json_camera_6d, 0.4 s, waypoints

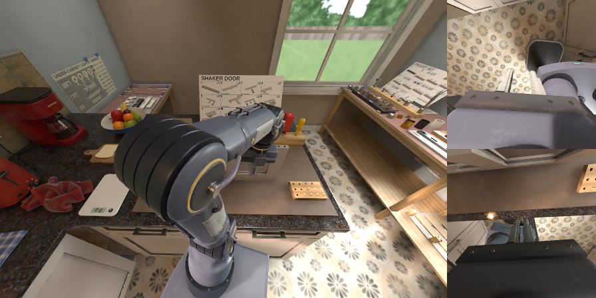R 108 86 549, -5 77 64, 100 4 2, 6. L -314 566 94, 0 71 70, 28 -68 68, 36. Base. Head -73 45. Camera 1594, 0 -71 -70
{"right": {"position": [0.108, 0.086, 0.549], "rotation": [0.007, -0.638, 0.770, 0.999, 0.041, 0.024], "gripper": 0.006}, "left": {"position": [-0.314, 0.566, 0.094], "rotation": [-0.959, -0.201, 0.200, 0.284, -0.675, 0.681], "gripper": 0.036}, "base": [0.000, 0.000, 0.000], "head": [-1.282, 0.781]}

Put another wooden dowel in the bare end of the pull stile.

{"right": {"position": [-0.031, 0.038, 0.585], "rotation": [0.058, -0.620, 0.782, 0.997, 0.076, -0.015], "gripper": 0.000}, "left": {"position": [-0.314, 0.566, 0.094], "rotation": [-0.959, -0.201, 0.200, 0.284, -0.675, 0.681], "gripper": 0.036}, "base": [0.000, 0.000, 0.000], "head": [-1.281, 0.781]}
